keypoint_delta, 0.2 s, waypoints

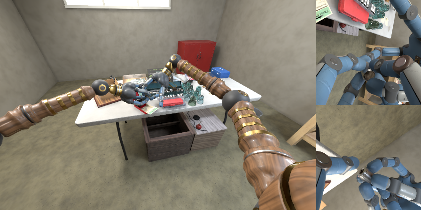R -64 416 660, -62 69 -37, -59 -72 -36, 51, tips 0 -35 179, 144 0 159, 0 36 179, -144 0 159. L -74 413 657, 76 46 46, -9 -62 78, 17, tips 0 16 178, 19 0 177, 0 -21 178, -18 0 177. Camera 670, 0 60 80, 100 0 0

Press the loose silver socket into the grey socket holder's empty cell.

R500500500488485493512514507t500512500i503500498m500488500r497500498 L500500500501509488499491511t500490494i490500495m501515492r508502496
